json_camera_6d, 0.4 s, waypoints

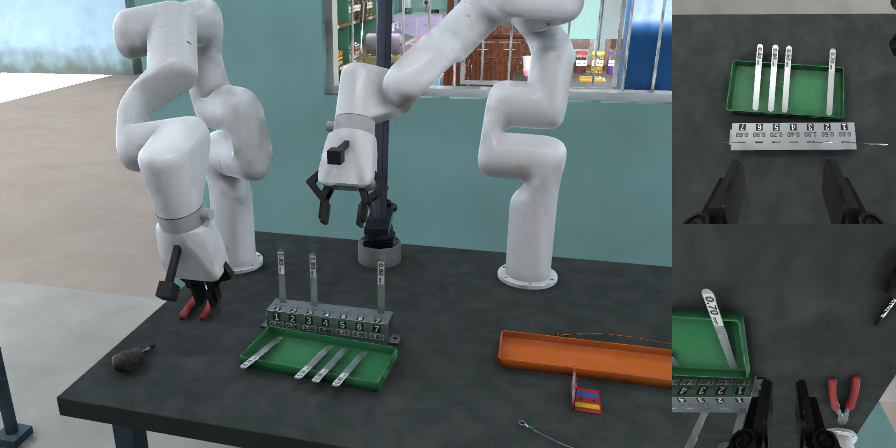R -220 114 1155, 12 81 58, -95 -7 30, 18. L 13 -19 1239, -13 98 -16, -96 -8 27, 60. Camera 636, -2 -94 -35
{"right": {"position": [-0.220, 0.114, 1.155], "rotation": [-0.280, 0.589, -0.758, -0.952, -0.068, 0.298], "gripper": 0.018}, "left": {"position": [0.013, -0.019, 1.239], "rotation": [-0.256, -0.189, -0.948, -0.958, -0.078, 0.275], "gripper": 0.060}}

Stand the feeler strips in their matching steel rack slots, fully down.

{"right": {"position": [-0.142, 0.160, 1.146], "rotation": [-0.318, 0.674, -0.667, -0.934, -0.100, 0.343], "gripper": 0.018}, "left": {"position": [0.147, -0.006, 1.166], "rotation": [-0.255, -0.186, -0.949, -0.959, -0.077, 0.273], "gripper": 0.060}}
